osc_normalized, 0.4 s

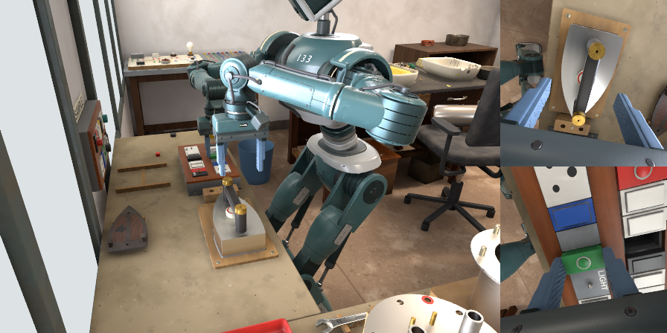R 344 -85 60, 2 0 -100, 99 -10 2, 44. L 399 297 195, 0 0 -100, 99 -11 0, 75. Base. Camera 649 979 560, -33 -83 -45, -93 37 0

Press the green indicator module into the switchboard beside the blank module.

[0.000, 0.001, -0.014, 0.000, 0.000, 0.000, -0.07, 0.000, 0.000, 0.000, 0.000, 0.000, 0.000, -0.36, 0.000, 0.000, 0.000]
